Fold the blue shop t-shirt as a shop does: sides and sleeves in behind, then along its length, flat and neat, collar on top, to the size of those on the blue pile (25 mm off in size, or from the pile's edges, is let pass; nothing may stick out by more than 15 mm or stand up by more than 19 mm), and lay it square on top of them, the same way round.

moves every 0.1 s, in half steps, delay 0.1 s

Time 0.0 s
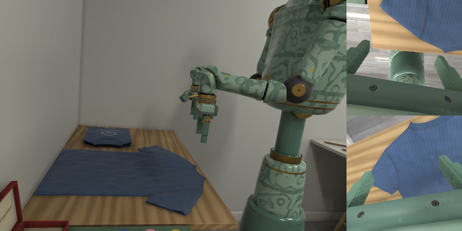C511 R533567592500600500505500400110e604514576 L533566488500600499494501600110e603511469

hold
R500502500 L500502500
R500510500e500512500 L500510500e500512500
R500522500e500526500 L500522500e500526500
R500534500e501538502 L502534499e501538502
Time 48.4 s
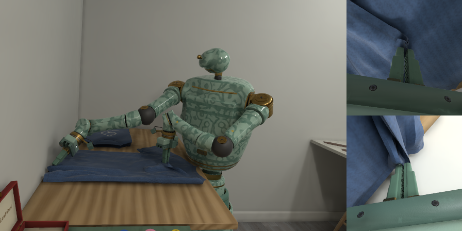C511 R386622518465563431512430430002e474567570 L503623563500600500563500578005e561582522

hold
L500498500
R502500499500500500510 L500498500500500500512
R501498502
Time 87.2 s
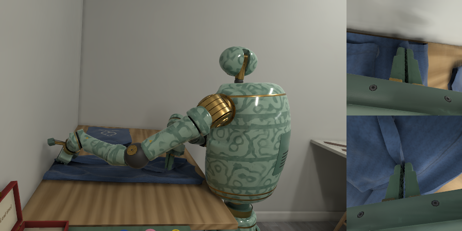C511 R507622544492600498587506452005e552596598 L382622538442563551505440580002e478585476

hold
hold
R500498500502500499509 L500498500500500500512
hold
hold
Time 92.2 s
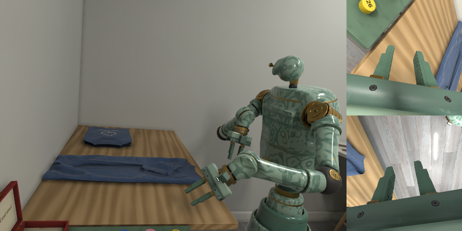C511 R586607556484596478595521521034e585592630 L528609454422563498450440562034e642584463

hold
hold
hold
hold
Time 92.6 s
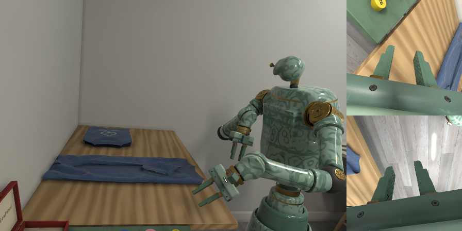C511 R588607557484596478595521523034e586592630 L532609454422563497448440561034e646584465

hold
hold
hold
R500500500
R495500499499500503500
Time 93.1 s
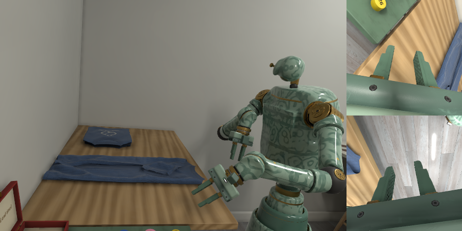C511 R588607557484596478595521523034e586592630 L532609453423563497448440561034e646584465

R485500497498498508500
R472500495497496515500
R459498494498496520500
R449496492498494524500
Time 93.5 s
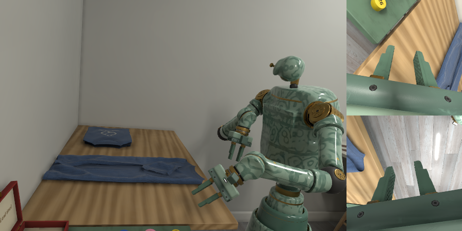C511 R584607556479595477593527524034e586593631 L532609453423563497448440561034e646584465

R439494491497492530500e497500511
R430492492498490536500
R422486492499490542500
R414478492500488548500
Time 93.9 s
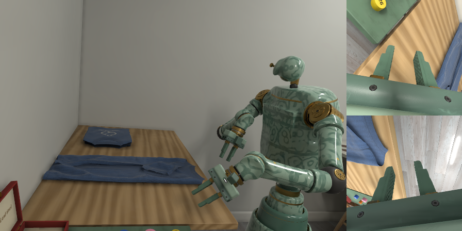C511 R571606554461588473584546529034e586593633 L532609453423563497448440561034e646584465

R409470495503486554500
R407462496506484559500
R410454497512482565500
R413446497517480569500
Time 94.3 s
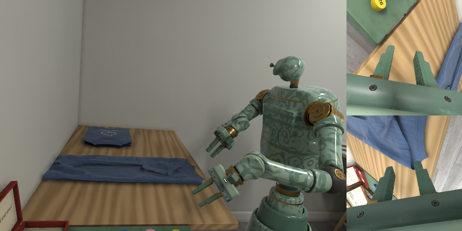C511 R552600553433568470557573538034e586593636 L532609453423563497448440561034e646584465

R419436496522478573500e500502523
R430430495526476577500e504506523
R446426490532476579500e502504524
R461426485538474582500e501502525
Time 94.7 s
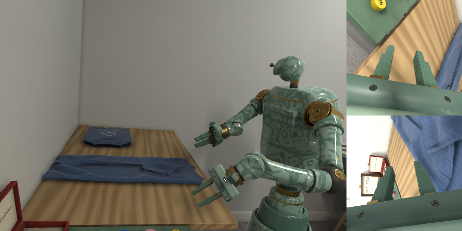C511 R534587552412531465507583556034e585593640 L532609453423563497448440561034e646584465

R480430477545472585500e501502525
R498440469550472586500e501500525
R515450461557470587500e498496524
R530464452562470587500e494494522
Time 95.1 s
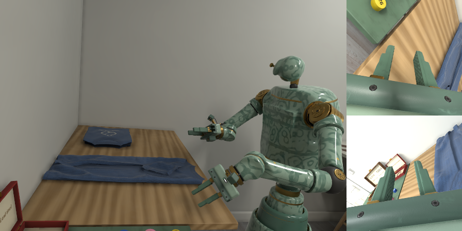C511 R529573547414489451452548574034e585593645 L532609453423563497448440561034e646584465

R542482445565468587500e490490519
R549500441569466587500e487484517
R553514444570466589500e481478516
R557526451568464590500e478472510
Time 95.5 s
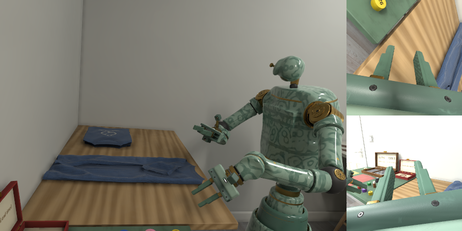C511 R537569536442472424429472565034e583591649 L532609453423563497448440561034e646584465

R553540460567462588500e476468510
R548550472566460589500
R543560487563458588500e475464505
R534568503559458586500e474458506
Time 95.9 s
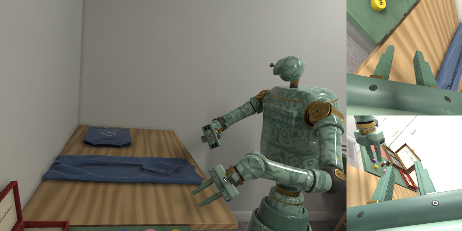C511 R548577527479489403460410518034e579585651 L532609453423563497448440561034e646584465

R525572520557454582500e475460505
R516576535557452578500
R504574551554452573500
R493570564551450568500e481462504
